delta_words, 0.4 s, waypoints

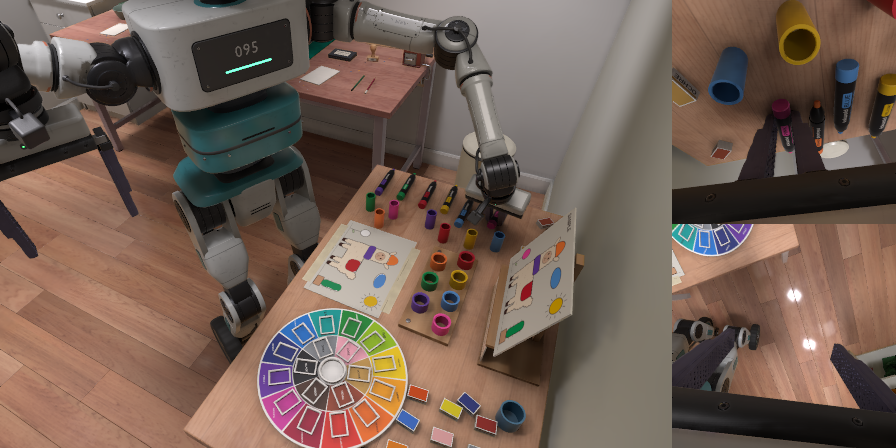R -377 423 438, 0 100 0, -81 0 -58, 128. L 383 741 773, 29 86 41, -82 0 57, 19. Base. Camera 759, -2 70 72, 100 2 0

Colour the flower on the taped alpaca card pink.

R right 0 L left 58 up 84 near 29 tipnear 21 cw 6 tipleft 16 close 19 B500500500
